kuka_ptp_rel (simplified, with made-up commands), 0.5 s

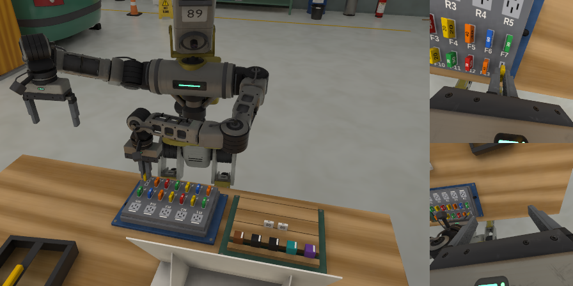R joints 128 62 -100 97 -69 111 -143, 400 -330 315, 0 0 -100, 0 -100 0, 110. L joints 81 -6 -88 93 81 -93 92, 316 -117 77, 0 0 -100, -11 -99 0, 8. Torso joints 427. Base. Camera 1177 208 790, -83 -9 -55, -12 99 1

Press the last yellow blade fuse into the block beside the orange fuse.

L: PTP_REL {A1 -0.59, A2 -0.17, A3 -0.62, A4 -0.29, A5 -0.62, A6 0.54, A7 -0.05}
L: GRIP(0.0)
